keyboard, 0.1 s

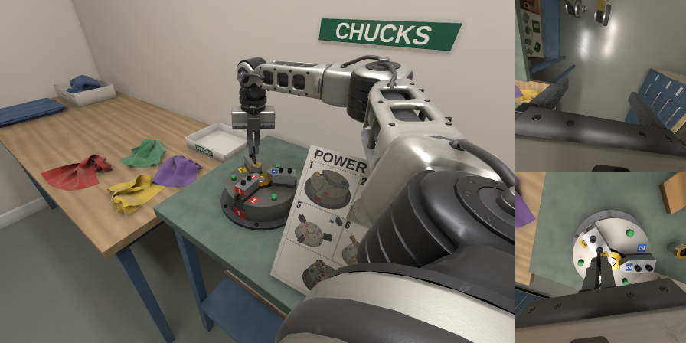R -11 342 590, 0 100 1, 100 0 5, 5. L -366 52 -45, 0 100 0, -61 0 -80, 110. Base. Head -53 36. Camera 1359, 0 58 81, 100 0 0

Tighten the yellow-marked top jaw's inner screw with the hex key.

R> f2 x5
